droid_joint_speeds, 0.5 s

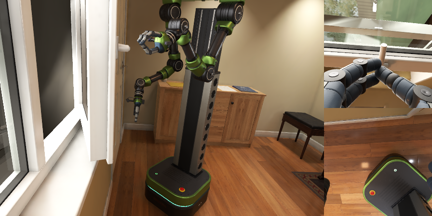R joints 14 -21 92 46 -53 96, 353 -221 804, 8 0 -100, -69 -72 -6, 126, tips 0 -75 146, 12 74 147, -12 74 147. L joints -6 20 117 -3 -90 3, 724 167 1336, 100 -3 -5, -5 0 -100, 0, tips 0 5 144, 12 -4 146, -12 -4 146. Torso joints 792. Camera 1334 778 1360, -75 -58 -32, -64 76 10

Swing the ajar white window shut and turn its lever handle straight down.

[0.00, 0.00, 0.00, 0.00, 0.00, 0.00, 0.00, 0.000, 0.000, 0.000, 0.000, 0.000, 0.000, 0.000, 0.000, 0.000, 0.06, 0.21, -0.35, 0.03, 0.19, -0.01, 1.00, 0.000, -0.002, 0.002, 0.000, 0.002, 0.000, 0.000, 0.002, 0.000, 0.000]
